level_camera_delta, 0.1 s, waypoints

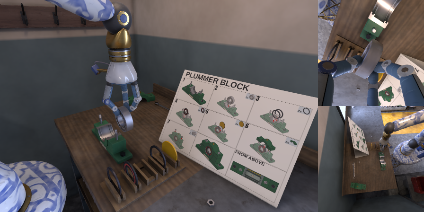R -104 249 496, 0 100 -1, 79 0 62, 15, tips 0 -25 146, 6 9 143, -7 9 142. Base. Camera 1292, 0 43 90, 100 -1 0

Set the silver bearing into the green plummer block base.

R466500538500499501485t500517493i492491494m508491494
